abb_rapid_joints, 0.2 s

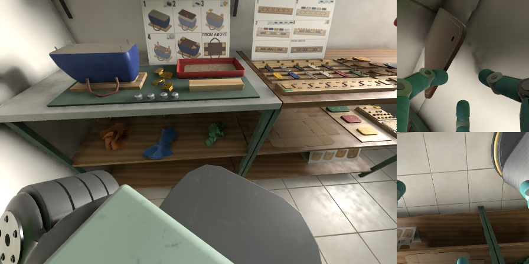R joints 112 72 -81 126 -121 140 95, 329 -349 770, 0 0 -100, 0 100 0, 142, tips 0 -82 147, 71 41 147, -71 41 147. L joints -44 14 6 87 1 -98 50, -126 509 226, -47 69 -55, -87 -26 42, 44, tips 0 30 147, 25 -15 146, -26 -15 146. Torso joints 23. Base. Camera 91 39 1059, 60 35 -72, 50 -86 0
T_ROB_R: MoveAbsJ [112.0,71.8,-81.3,126.0,-120.5,140.4,94.5], vmax, fine, tool0;
T_ROB_R: g_MoveTo 142.1;
T_ROB_R: Set_thumb [0.0,-81.8,146.7];
T_ROB_R: Set_index [70.7,40.8,146.7];
T_ROB_R: Set_middle [-70.7,40.8,146.7];
T_ROB_L: MoveAbsJ [-44.4,14.2,5.8,87.1,0.8,-97.8,50.0], vmax, fine, tool0;
T_ROB_L: g_MoveTo 43.8;
T_ROB_L: Set_thumb [0.0,30.4,146.5];
T_ROB_L: Set_index [25.2,-14.6,145.9];
T_ROB_L: Set_middle [-26.2,-14.8,146.3];
Set_torso [22.8];
Set_base [0.0,0.0,0.0];

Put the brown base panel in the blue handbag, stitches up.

T_ROB_R: MoveAbsJ [112.0,71.7,-81.3,126.0,-120.5,140.5,94.6], vmax, fine, tool0;
T_ROB_L: MoveAbsJ [-43.0,13.7,6.9,82.7,-3.3,-101.2,52.5], vmax, fine, tool0;
T_ROB_L: g_MoveTo 53.4;
T_ROB_L: Set_thumb [0.0,30.6,146.6];
T_ROB_L: Set_index [36.1,-23.5,149.8];
T_ROB_L: Set_middle [-26.5,-14.9,146.4];
Set_base [0.0,0.1,0.0];
